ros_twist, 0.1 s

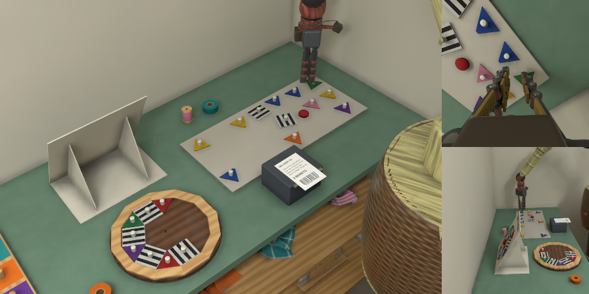R 588 -411 69, 0 2 -100, 57 -82 -1, 24. Camera -23 866 1066, 44 -58 -68, -82 -57 -5

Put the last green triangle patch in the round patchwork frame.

twist: {linear: {x: -0.008, y: -0.083, z: -0.018}, angular: {x: -0.02, y: -0.02, z: -0.06}}
gripper: {position: 0.024}
